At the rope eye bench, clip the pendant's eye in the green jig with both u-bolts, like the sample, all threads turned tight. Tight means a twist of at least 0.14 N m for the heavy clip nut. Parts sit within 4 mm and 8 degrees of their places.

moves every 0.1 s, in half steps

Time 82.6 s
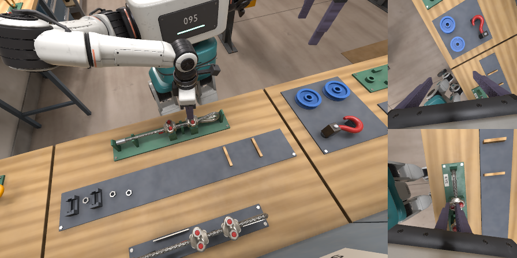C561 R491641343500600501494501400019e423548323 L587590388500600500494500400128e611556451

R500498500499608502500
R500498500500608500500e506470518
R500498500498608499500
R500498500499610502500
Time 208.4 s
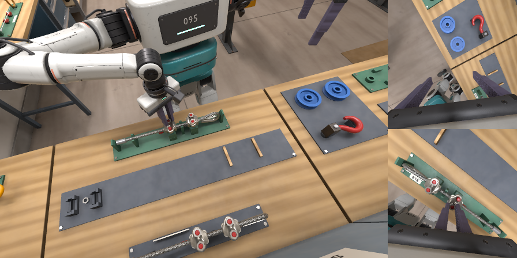C561 R470643337500600500422500438019e397561325 L587590388500600500494500400128e611557451

R500498500500610500500e502486504
R500498500500608500500
R500498500500600500510
R500498500499562502500
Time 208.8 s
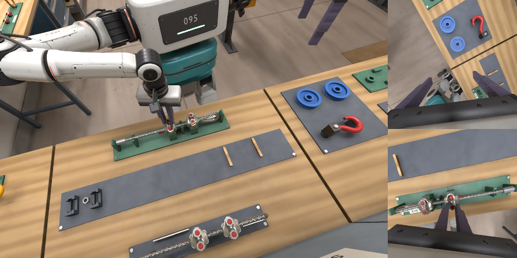C561 R470643337500600500401500514019e397559325 L587590388500600500494500400128e611556451

R500498500499522502500
hold
R500498500500492500500
R500494500500452500500e499498502
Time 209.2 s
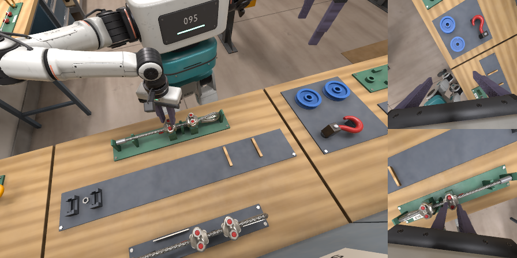C561 R470642337500600500403500523029e398559325 L587590388500600500494500400128e611556451

R500490500500412500500
R500492500500394500500
R500498500500392500500e498512496
R500502500500392500500
